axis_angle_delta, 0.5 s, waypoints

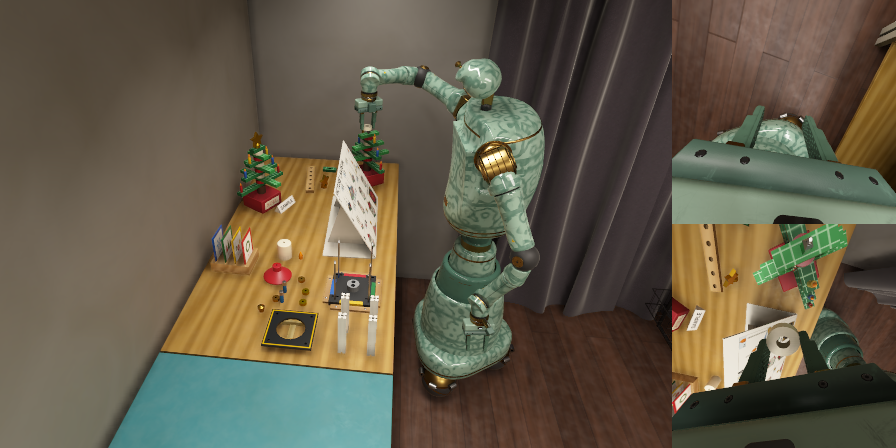R 460 -334 1119, 1 1 -100, -92 -38 -1, 41. L 24 339 496, -5 19 -98, 100 2 -5, 54. Base. Camera 525 1648 1954, 3 -83 -56, -100 -4 0

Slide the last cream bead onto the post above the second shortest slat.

right position: -2.1 -3.5 0.8; rotation: -0.01 -0.03 1.00 5.0; gripper: 3.1
base: 0.0 0.0 0.0
